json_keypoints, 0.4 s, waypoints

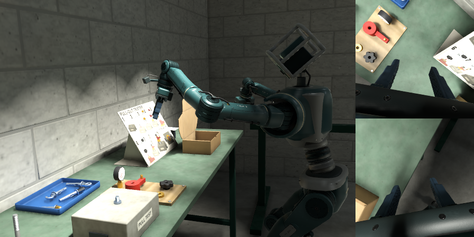R 465 -343 151, 29 -19 -94, -56 -83 -1, 60. L 523 420 273, 27 21 -94, 64 -76 1, 61. Base. Camera -370 1523 509, 57 -80 -18, -82 -57 -4
{"right": {"points": [430.9, -320.2, 263.3, 487.9, -309.7, 150.9, 443.1, -375.8, 150.3]}, "left": {"points": [490.3, 394.4, 386.1, 548.8, 388.5, 273.9, 496.6, 450.6, 272.8]}, "base": [0.0, 0.0, 0.000]}

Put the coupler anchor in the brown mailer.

{"right": {"points": [430.6, -319.9, 263.2, 487.5, -309.5, 150.8, 442.8, -375.5, 150.3]}, "left": {"points": [490.9, 394.9, 386.7, 549.5, 389.0, 274.6, 497.3, 451.0, 273.4]}, "base": [11.4, 66.5, -0.036]}
